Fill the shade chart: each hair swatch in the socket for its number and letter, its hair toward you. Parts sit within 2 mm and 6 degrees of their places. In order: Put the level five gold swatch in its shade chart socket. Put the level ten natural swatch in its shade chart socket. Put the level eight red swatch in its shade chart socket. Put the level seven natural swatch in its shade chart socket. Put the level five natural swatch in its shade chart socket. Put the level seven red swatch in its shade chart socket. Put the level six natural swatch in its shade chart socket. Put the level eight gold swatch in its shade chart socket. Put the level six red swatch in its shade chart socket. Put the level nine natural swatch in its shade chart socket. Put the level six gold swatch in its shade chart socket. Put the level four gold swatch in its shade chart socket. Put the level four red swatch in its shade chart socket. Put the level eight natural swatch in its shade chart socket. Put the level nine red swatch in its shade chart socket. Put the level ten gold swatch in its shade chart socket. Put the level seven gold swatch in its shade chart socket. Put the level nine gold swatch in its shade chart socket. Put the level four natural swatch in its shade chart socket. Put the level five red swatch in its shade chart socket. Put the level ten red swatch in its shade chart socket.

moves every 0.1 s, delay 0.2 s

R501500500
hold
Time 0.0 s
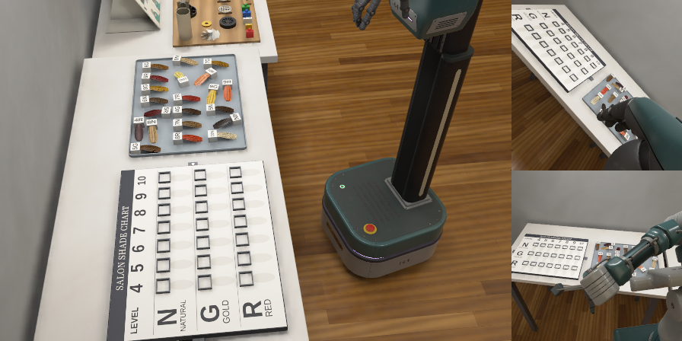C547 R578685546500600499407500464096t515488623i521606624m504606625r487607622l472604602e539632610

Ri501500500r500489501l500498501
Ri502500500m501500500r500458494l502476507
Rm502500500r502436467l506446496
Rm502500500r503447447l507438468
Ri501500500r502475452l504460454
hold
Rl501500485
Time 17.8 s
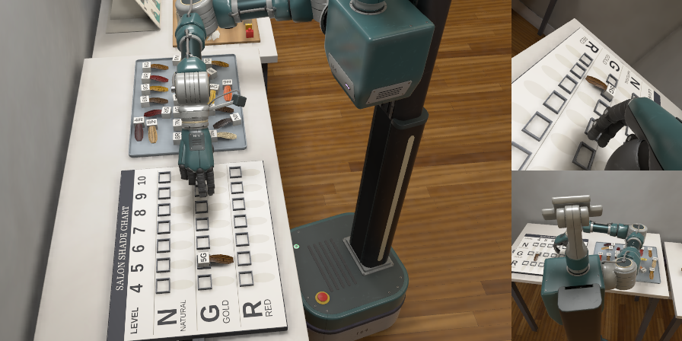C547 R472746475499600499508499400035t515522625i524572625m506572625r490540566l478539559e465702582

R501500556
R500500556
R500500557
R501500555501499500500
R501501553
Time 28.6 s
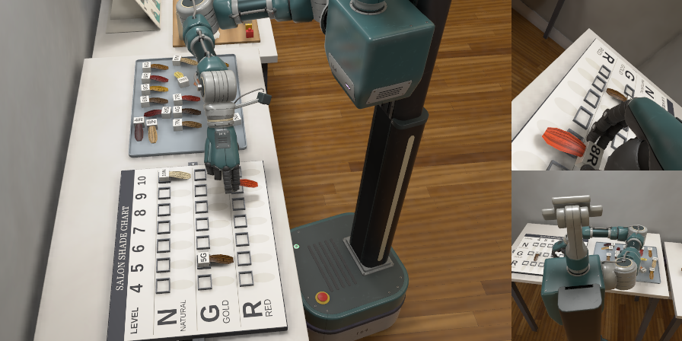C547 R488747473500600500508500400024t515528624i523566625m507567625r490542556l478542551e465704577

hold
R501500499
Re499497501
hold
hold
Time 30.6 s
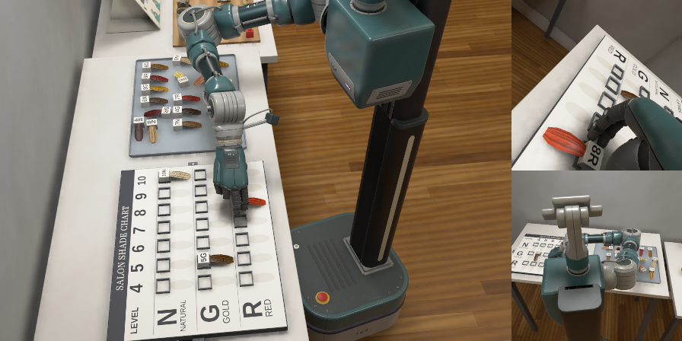C547 R491757469500600499508499400031t515524624i524570625m506570625r490542556l478542551e466709573

R499484502
R495477509i500501500r500497504l500499502
R489476519r500498503l500500502
R482482531r500499503
R476490541
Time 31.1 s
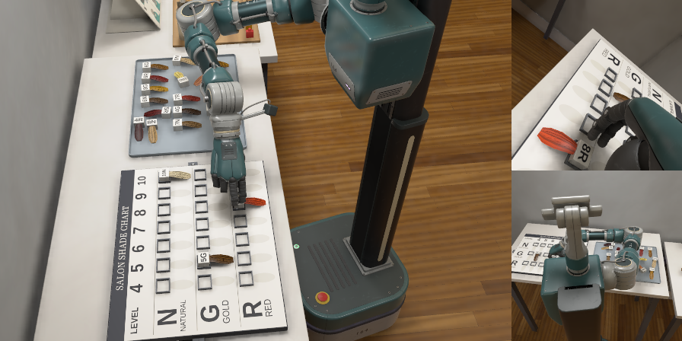C547 R490750471500600499508499400034t515522624i524572625m506571625r490540562l478539556e466706575

R473496546500499500500l500500502e509491551
R473499546r500501501e512491550
R473500545
R473500545r500501501l501500501
R473500545
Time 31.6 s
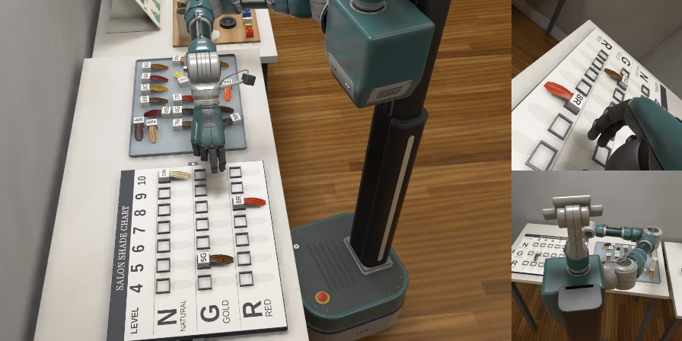C547 R477746493500600499509499400034t515522624i524572625m506571625r490540565l478539559e469701597

R473500545
R473500545
R473500546
R473500546
R473500545500499500500e519491525
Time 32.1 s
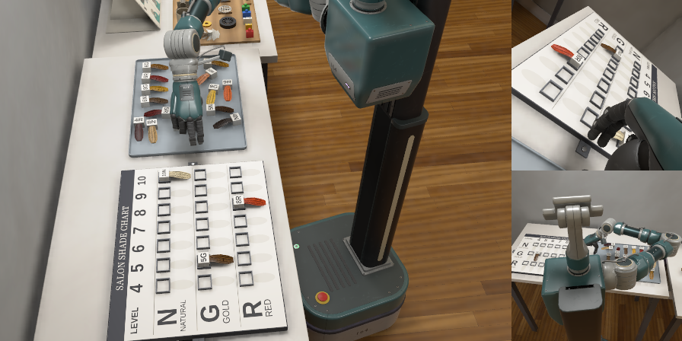C547 R462746517500600499509499400034t515522624i524572625m506571625r490540566l479539560e479699618

R474500542e517492521
R478503536
R486509525
R493511514
R498507505501500501500
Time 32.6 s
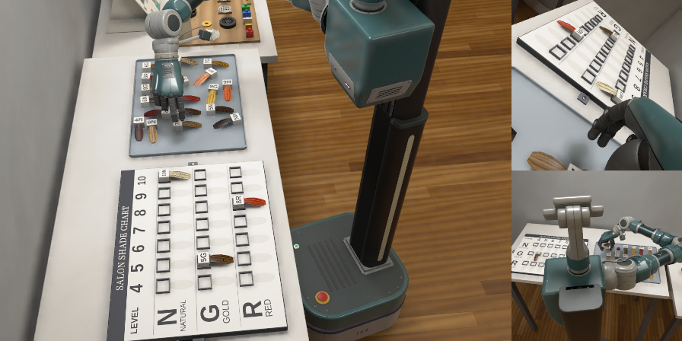C547 R449748538500600498510498401034t515522624i524572625m506571625r490540566l479539560e489696630

hold
hold
hold
R501508499
R501517499
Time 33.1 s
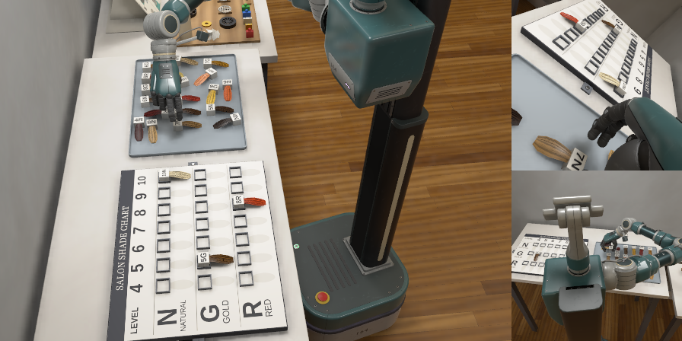C547 R448750541499600499510499400034t515522624i524572625m506571625r490540566l479539560e490696631

R502522499
R502520499t500502500i500498500m500498500
R502514500500500500500t500505500i500495500m500496500
R501508500m500496500
R501503500t500504500i500495500m500496500
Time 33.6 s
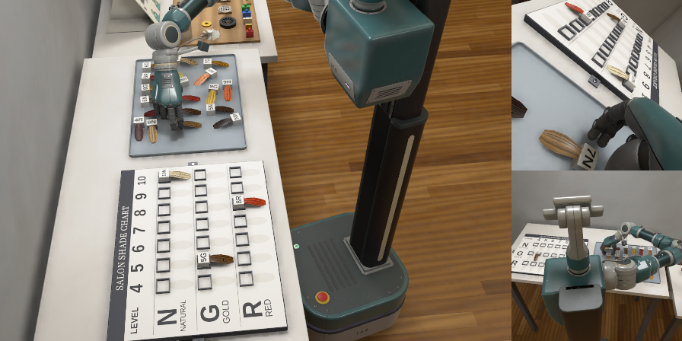C547 R448758540499600499510499400033t515523624i524571625m506571625r490540566l479539560e490699631

Rt500504500i500495500m500496500
Rt500500499i499500500m500501500
Rt500505498i499498499m500498499l500500499
R501499499t501511497i499496498m500496498r500500497l500500497
R501493499t501514497i500493498m500494498
R501484498
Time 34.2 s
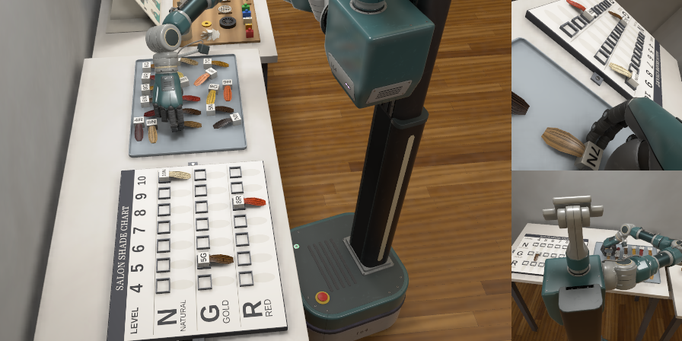C547 R448760540499600499510499401026t515526624i523567625m506568625r490540566l479539560e490700630

R501474492m499494498r500500497l501500498
R501468482l501501498
R502473465r499500497l501501498e481496480
R502482451m500494498r499500497l500500498e474498470
R502492443
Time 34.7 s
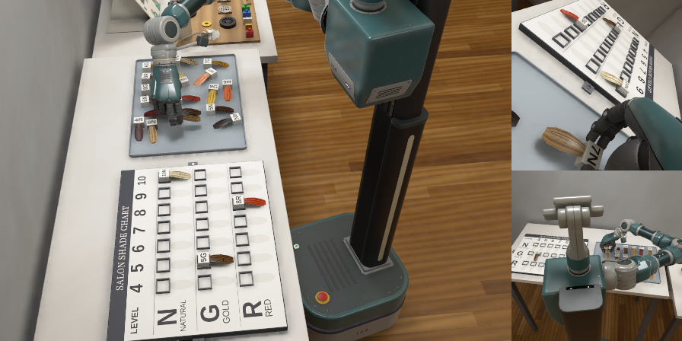C547 R448751538499600499510499400024t515528624i524567625m506567625r491540561l479540556e488698629

R501497441r500501497l500500498
R502500441
R502500441
R503499441r500501499l500501499e480502452
R502499441e482498449
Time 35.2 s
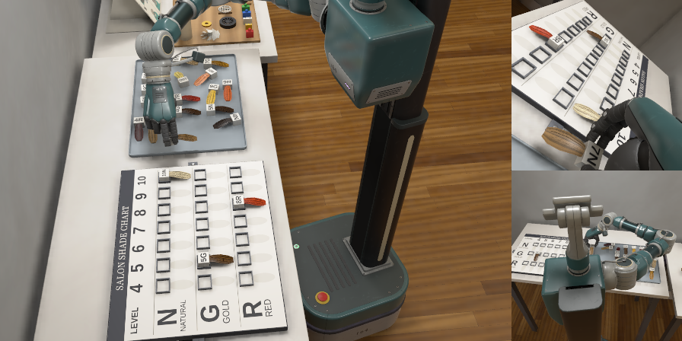C547 R448746510500600499510500401024t515528624i524566625m506567625r490541558l479540553e474699610

R502499441
R502500442500501500500r500501499l500501499
R502500442
R502500442
R502502443e501501446
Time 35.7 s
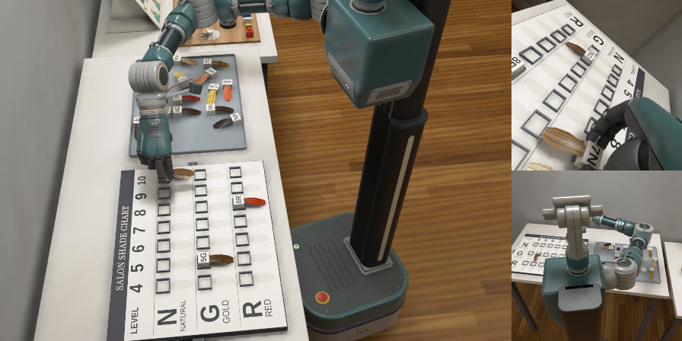C547 R448746480500600500510500400024t515528624i524566625m506567625r490542557l478541552e465699583

R502505448e504500449
R502511463
R501515479
R501511493
R501504499
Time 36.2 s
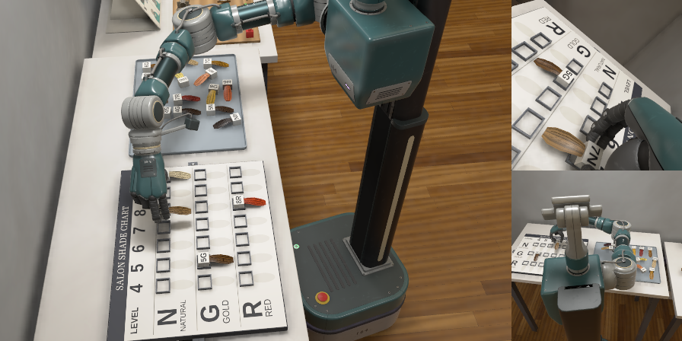C547 R449749453501600500510500400024t515528624i524566625m506567625r490542556l478542551e465700557

R501500500499500501500
R501500500
hold
hold
R502503500500501500500
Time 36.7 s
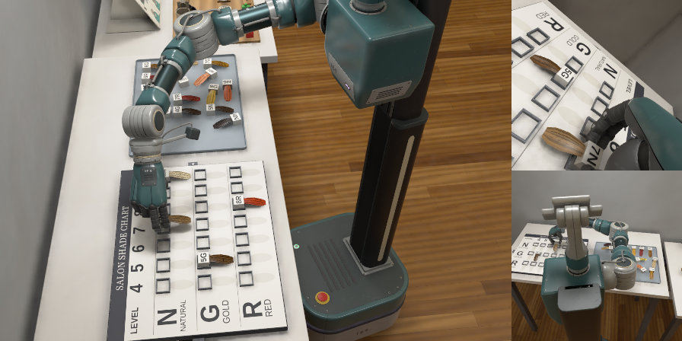C547 R448752452500600499509499400024t515528624i524566625m506567625r490542556l478542551e466702555

R502506500500502500500
R502509500
R501508499
R501508500
R502506500t501509498i499495499m500495499
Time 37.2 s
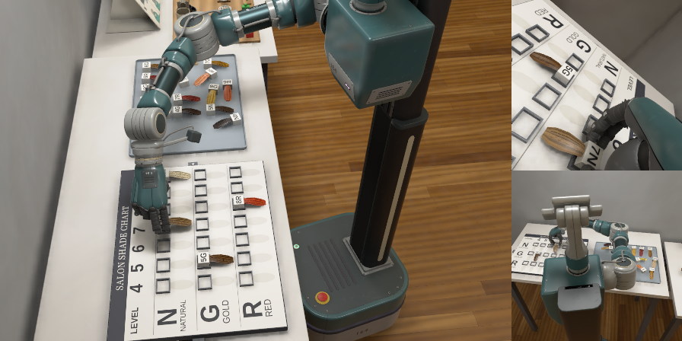C547 R448754452500600499507499400024t515528624i524566625m506567625r490542556l478542551e466703556

R502504500t500503500i500498500m500499500
Rt500499500i500501500m500501500
R501501499t500499500i500502500m500502500
Rt500499500i500503500m500502500
Rt500498500i500503500m500503500
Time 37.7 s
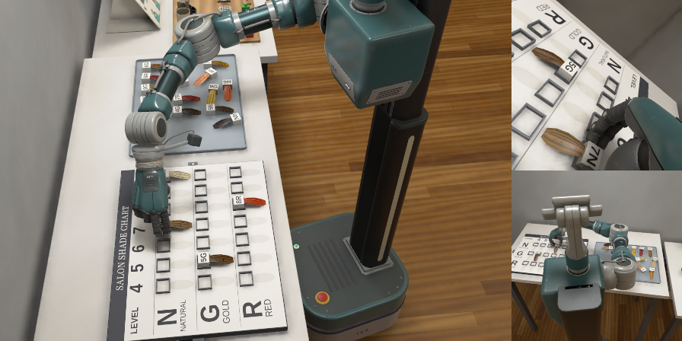C547 R449757452500600499507499400026t515526624i524567625m507568625r490542556l478542551e466705555

Rt500497500
Rt500498500
R502496500t500498500i500501500r500498503l500500502
R501489500m500501500r500498506l501498505
R502480505t500498500r500500505l500499503
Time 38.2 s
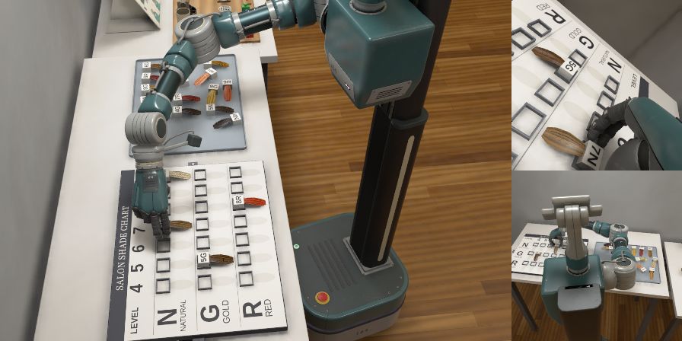C547 R448757452500600499508499400032t515524624i524570625m507571625r490542556l478542551e467705555

R505474516r500500503l501498505
R508476531i500501500r500500502l500499504e493486533
R510484546
R512493555r500500502
R512498559r500500502l500500501
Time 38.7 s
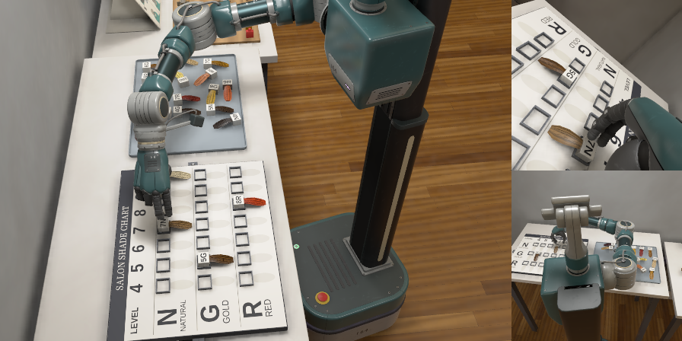C547 R450747460500600499508499400035t515522624i524571625m507572625r490541562l479539558e465700563

R513499558
R513500558r500500502e511498555
R513500558e515496555
R513500558501499500500e519495555
R513500558
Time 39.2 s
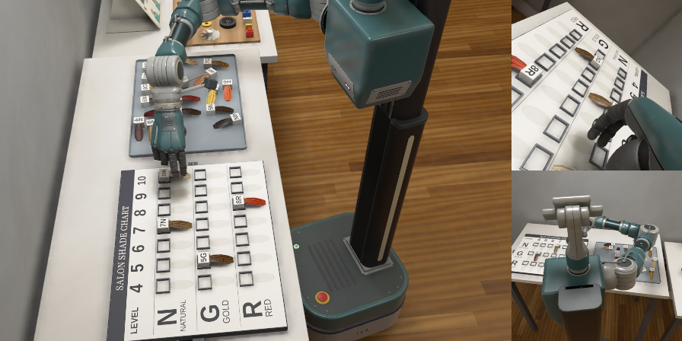C547 R456746490499600499507499400035t515522624i524572625m507572625r490540565l478539559e467699592

R513500558
R513500558
R513500558
R513499557501499499500
R513499557
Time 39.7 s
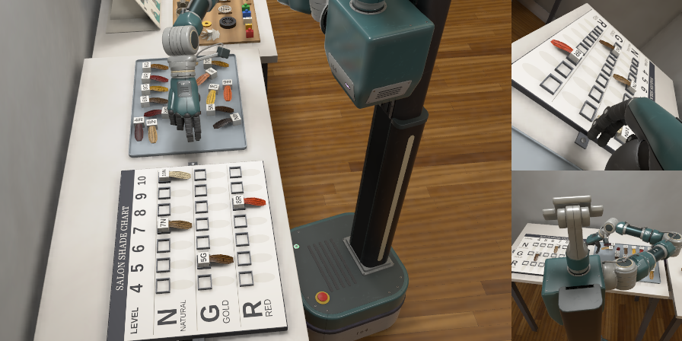C547 R462746520499600499508499400035t515522624i524572625m507572625r490540566l478539559e480697620

R512500556
R512501555
R511504547
R508510532
R504512517
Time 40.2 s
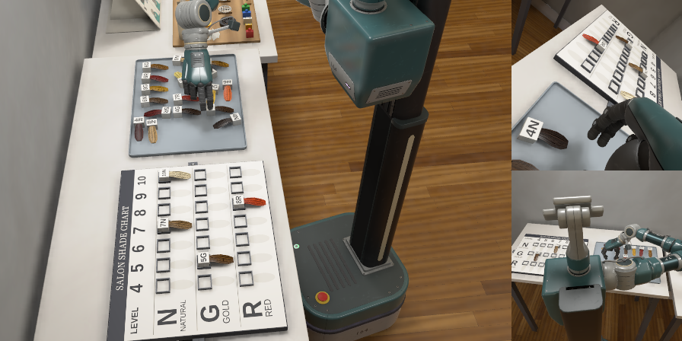C547 R468746549499600499509499400035t515522624i524572625m507572625r490540566l478539559e503691642

R501508506
R501502501500500500500
hold
hold
R502508499
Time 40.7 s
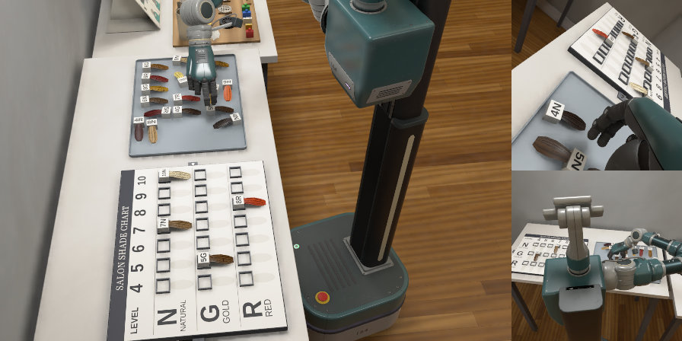C547 R469750556499600499509499400035t515522624i524572625m507572625r490540566l478539559e510689646

R501517499
R501522500
R501520500t500502500i499498500m500498500
R502515500t500505500i499495500m500495500
R502508499
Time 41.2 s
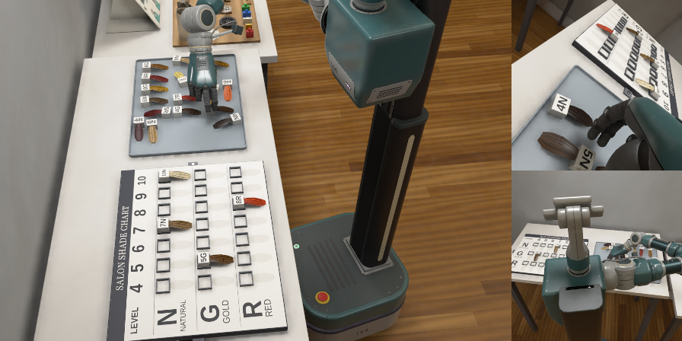C547 R470757556500600499509499400035t515522624i524572625m507572625r490540566l478539559e510690646

R501503499t500504500i500495500m500495500
Rt500504500i500495500m500495500
Rt500499500i501500500m499500500
Rt501505499i500498499m500498499
R501499499t501511497i499496498m500496498r500500497l501500498
R501493499t501515496i499494498m500494497
R501485498l501501497
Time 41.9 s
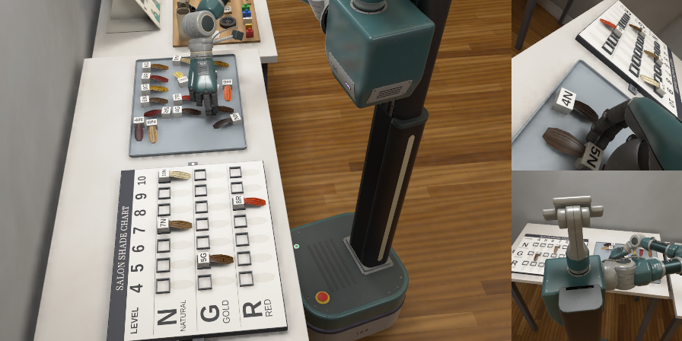C547 R470760556499600499509499400026t515526624i524567625m506567625r490540566l478539559e509691645

R501475493i499493499m499493498r500500497
R499469485l500500498
R496473468r499500497l500500498e478503488
R494482453r499500497l500500498e463507476
R493491445
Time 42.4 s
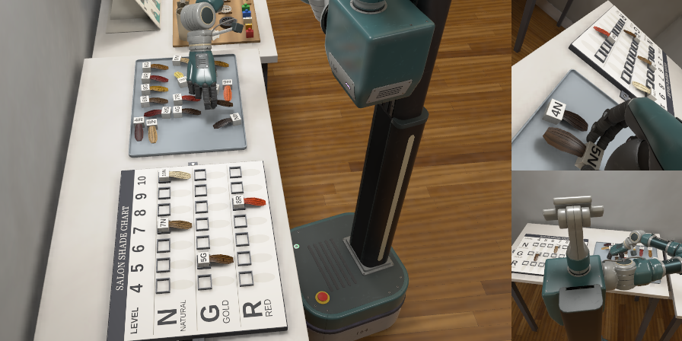C547 R469751554499600499509499400023t515528624i523566625m506566625r491541561l479540556e508690645

R494497443m500494498r500501497l500501498
R494499444
R494500444
R494500444r500501499l500501498e465506454
R494500443
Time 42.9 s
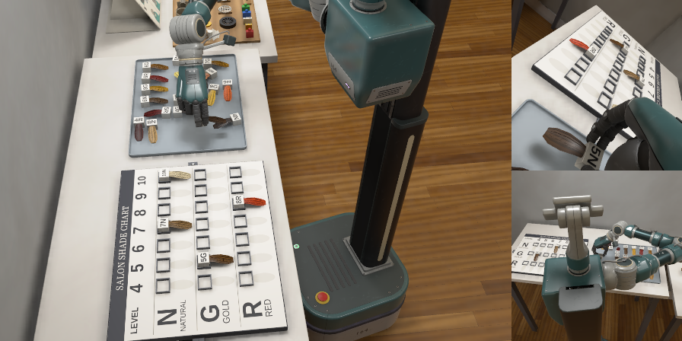C547 R465746528500600500509500400023t515528624i523566625m506566625r490541558l478541553e487695629

R493499443
R494500444r500501499
R494500444
R494500444e483502447
R493500444e487501447
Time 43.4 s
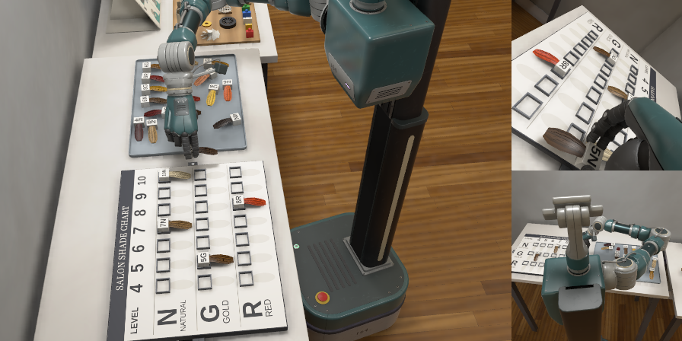C547 R461746499500600500509500400023t515528624i523566625m506566625r490542556l478542551e471699603

R493499444e490499445
R494499444
R494500444
R494500444
R493500444
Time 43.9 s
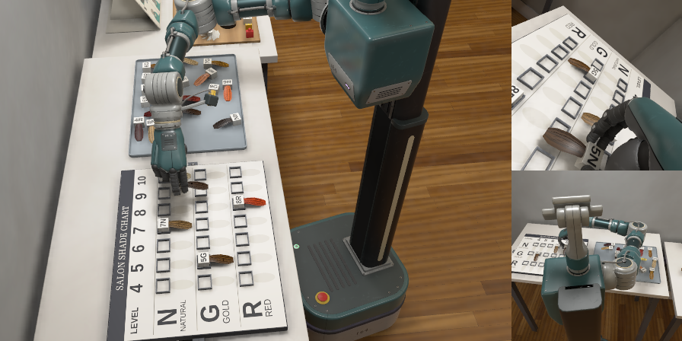C547 R457746470501600500509500400023t515528624i523566625m506566625r490543556l478542551e464699575

R493499444
R493499444e515497440
R494502445e521498439
R494505450e526500441
R496511465e523503455
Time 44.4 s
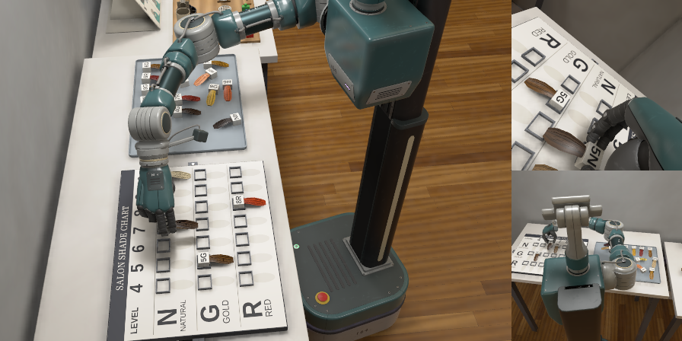C547 R453747442501600500509500400023t515528624i523566625m506566625r490543556l478542551e468699545

R498515481
R499511494
hold
hold
hold
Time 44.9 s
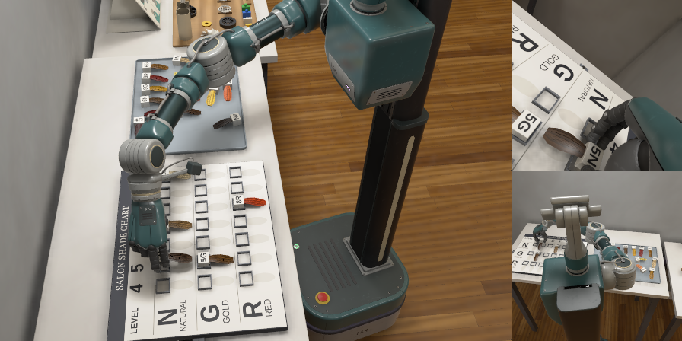C547 R451752426501600500509500400023t515528624i523566625m506566625r490543556l478542551e477700526

R501500501
hold
R501500501
R501500502
hold
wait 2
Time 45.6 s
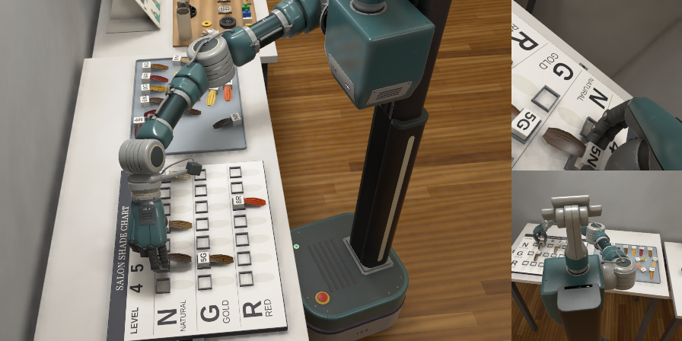C547 R451752426500600499509499400023t515528624i523566625m506566625r490543556l478542551e477701526

R502503500499499499500
R502506500498498498500t500512497
R502508501
R502507501
R502506501
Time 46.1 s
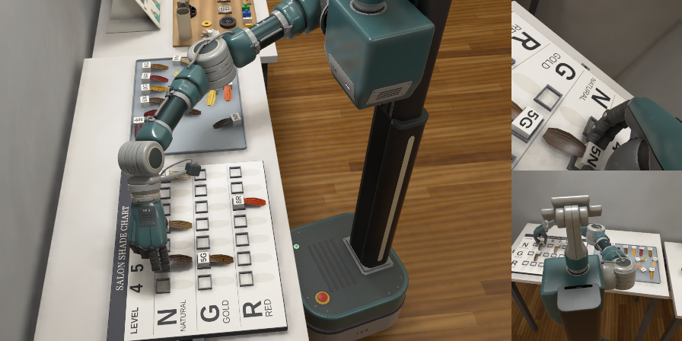C547 R451754426502600498511497401023t514528624i523566625m506566625r490543556l478542551e477702527

R502506500t501509498i500495499m500495499
R501504500t500503499i500498499m500498499
Rt500499500i500501500m500501500
R501500501t500499500i500502500
Rt500499500i500502500m500502500
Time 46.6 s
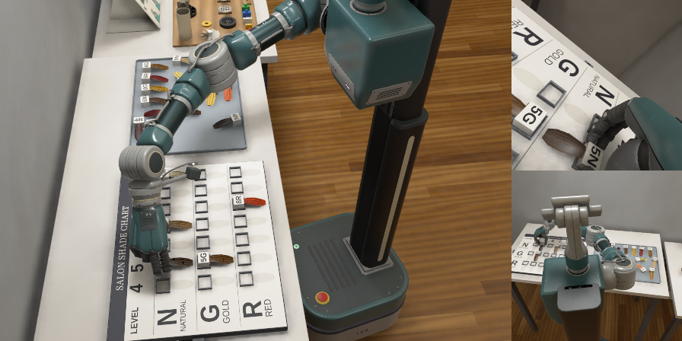C547 R451757426502600497511497401025t514526624i524566625m506566625r490543556l478542551e477704526

Rt500498500i500503500m500503500
Rt500496500i500503500m500504500
Rt500497500i500503500r500500501l500500501
R501497500t501498500i500502500r500500503l500498504
R501491500r500499504l500499503
R501483504r500498507l500499504e494488505
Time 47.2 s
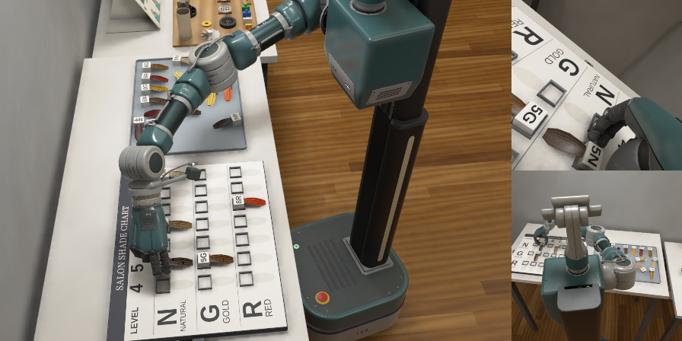C547 R451757426502600498511497401033t514523624i524571625m506571625r490542556l478542551e477704526

R501476515r500500504e485483520
R500475530r500501504l501498504
R499482545500499499500r500500502
R498492555l501499503
R498498559500499500500r500499501
